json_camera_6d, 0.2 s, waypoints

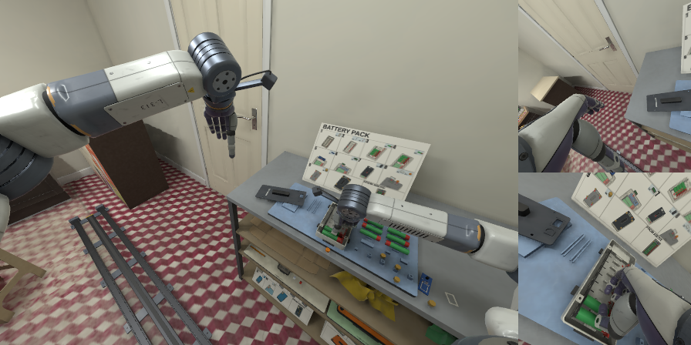R 279 208 629, -11 88 47, 59 -32 74, 8, tips 17 31 106, 18 64 108, 6 43 74, -10 40 65, -22 39 59. L -83 -82 490, 0 81 58, 23 57 -79, 96, tips 15 12 123, 21 -106 124, 4 -106 125, -13 -107 122, -28 -104 102. Base. Camera 560, 0 -81 -58
{"right": {"position": [0.279, 0.208, 0.629], "rotation": [-0.798, -0.355, 0.487, 0.593, -0.320, 0.739], "gripper": 0.008, "thumb": [0.017, 0.031, 0.106], "index": [0.018, 0.064, 0.108], "middle": [0.006, 0.043, 0.074], "ring": [-0.010, 0.040, 0.065], "little": [-0.022, 0.039, 0.059]}, "left": {"position": [-0.083, -0.082, 0.490], "rotation": [0.974, -0.132, 0.184, 0.226, 0.568, -0.792], "gripper": 0.096, "thumb": [0.015, 0.012, 0.123], "index": [0.021, -0.106, 0.124], "middle": [0.004, -0.106, 0.125], "ring": [-0.013, -0.107, 0.122], "little": [-0.028, -0.104, 0.102]}, "base": [0.000, 0.000, 0.000]}

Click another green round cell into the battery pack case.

{"right": {"position": [0.279, 0.209, 0.628], "rotation": [-0.798, -0.351, 0.489, 0.593, -0.316, 0.741], "gripper": 0.013, "thumb": [0.019, 0.026, 0.110], "index": [0.018, 0.064, 0.108], "middle": [0.006, 0.043, 0.074], "ring": [-0.010, 0.040, 0.065], "little": [-0.021, 0.039, 0.059]}, "left": {"position": [-0.083, -0.082, 0.491], "rotation": [0.974, -0.131, 0.184, 0.226, 0.567, -0.792], "gripper": 0.096, "thumb": [0.015, 0.012, 0.123], "index": [0.021, -0.106, 0.124], "middle": [0.004, -0.106, 0.125], "ring": [-0.013, -0.107, 0.122], "little": [-0.028, -0.104, 0.102]}, "base": [0.000, 0.000, 0.000]}
